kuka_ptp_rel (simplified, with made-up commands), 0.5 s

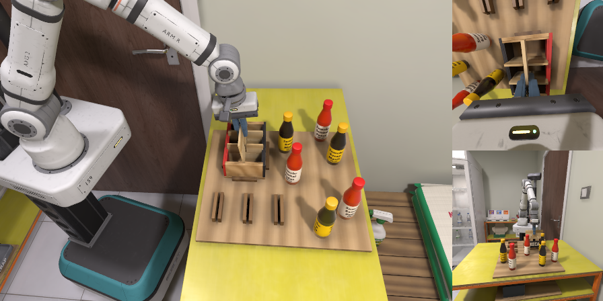R joints -21 27 106 -1 38 -84, 569 190 964, 14 4 -99, -95 -26 -15, 5. Torso joints 504. Base. Camera 780 -364 1600, -28 58 -77, 93 35 -7

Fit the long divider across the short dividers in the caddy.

PTP_REL {A1 0.25, A2 1.87, A3 -3.08, A4 0.81, A5 4.47, A6 -1.06}
GRIP(0.0)
